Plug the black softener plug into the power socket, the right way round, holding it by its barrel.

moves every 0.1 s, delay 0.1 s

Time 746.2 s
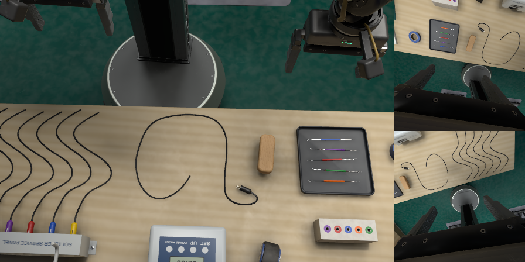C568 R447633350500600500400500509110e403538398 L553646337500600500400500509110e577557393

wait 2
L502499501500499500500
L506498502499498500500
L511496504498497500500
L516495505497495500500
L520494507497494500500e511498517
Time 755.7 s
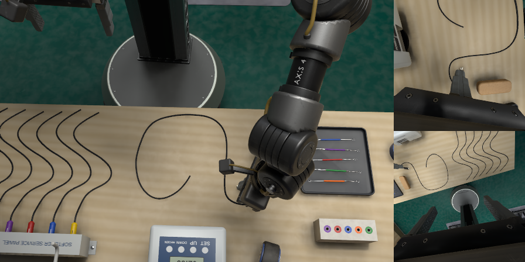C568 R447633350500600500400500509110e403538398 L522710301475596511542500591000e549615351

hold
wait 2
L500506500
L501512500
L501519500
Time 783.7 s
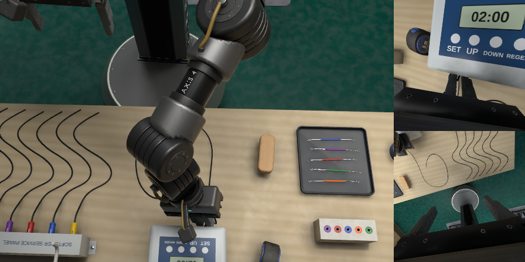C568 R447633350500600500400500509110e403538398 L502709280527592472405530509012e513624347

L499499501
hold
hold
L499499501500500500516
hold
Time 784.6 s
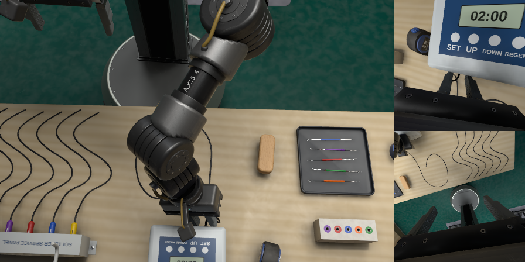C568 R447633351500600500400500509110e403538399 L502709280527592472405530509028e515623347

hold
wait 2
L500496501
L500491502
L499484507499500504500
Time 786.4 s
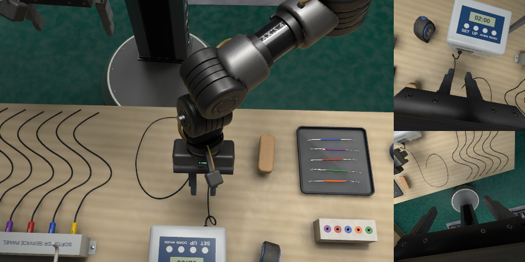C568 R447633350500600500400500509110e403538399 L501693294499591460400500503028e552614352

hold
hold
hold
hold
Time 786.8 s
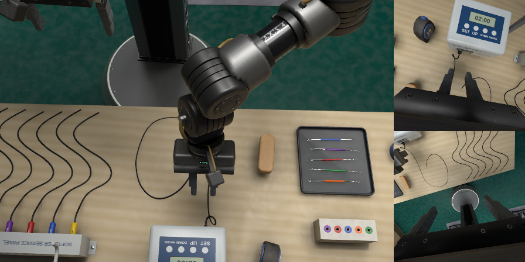C568 R447633351500600500400500509110e403538399 L501693294498591460400500503028e552614352

hold
hold
hold
hold
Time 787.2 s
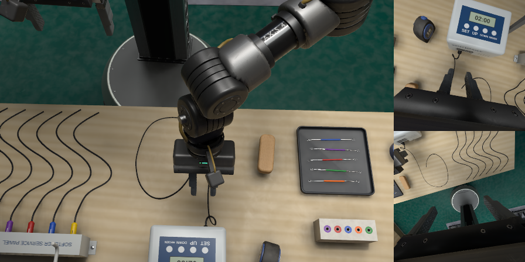C568 R447633350500600500400500509110e403538399 L501693294498591460400500503028e552614352

hold
hold
hold
hold
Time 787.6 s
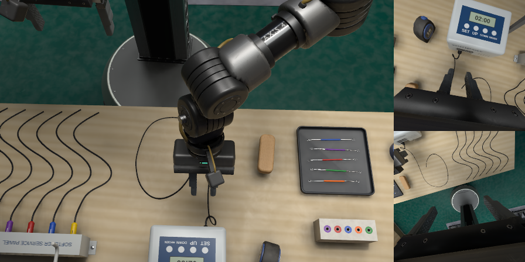C568 R447633351500600500400500509110e403538399 L501693294498591460400500503028e552614352

done
